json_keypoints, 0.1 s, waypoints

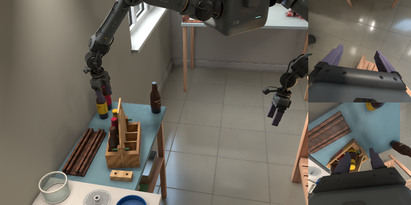R -68 -727 243, -1 14 -99, -59 80 11, 56. L 378 -33 122, 6 -35 -94, -81 53 -25, 94. Camera 1255 -1038 1074, -76 33 -56, 43 90 -6
{"right": {"points": [-67.4, -743.1, 361.7, -45.6, -756.8, 238.5, -90.5, -696.4, 247.2]}, "left": {"points": [370.9, 8.8, 234.0, 331.6, -2.8, 107.6, 424.5, -62.6, 135.7]}}

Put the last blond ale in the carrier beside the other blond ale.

{"right": {"points": [-81.2, -732.2, 354.4, -77.2, -755.5, 230.8, -117.1, -691.7, 240.8]}, "left": {"points": [369.9, 8.6, 234.7, 330.7, -3.4, 108.4, 424.2, -62.3, 136.4]}}
